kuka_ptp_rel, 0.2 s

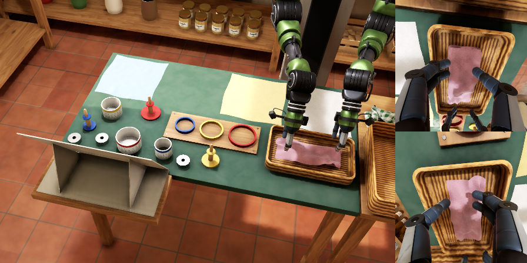R joints -14 27 65 -12 -52 -162, 689 -89 72, 2 0 -100, -100 0 -2, 40, tips 0 -29 145, 12 28 147, -12 29 147. L joints -15 22 76 -13 -56 -162, 665 84 92, 4 0 -100, 100 0 4, 41, tips 0 30 145, 12 -28 147, -12 -28 147. Torso joints 748. Base. Camera 1642 -218 1187, -63 -13 -76, -22 97 1

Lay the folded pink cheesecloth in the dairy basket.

R: PTP_REL {A1 0.35, A2 1.88, A3 -5.35, A4 -0.15, A5 3.19, A6 0.43}
R: GRIP(40.7)
L: PTP_REL {A1 0.00, A2 -0.02, A3 0.05, A4 0.00, A5 -0.02, A6 0.00}
L: GRIP(40.2)
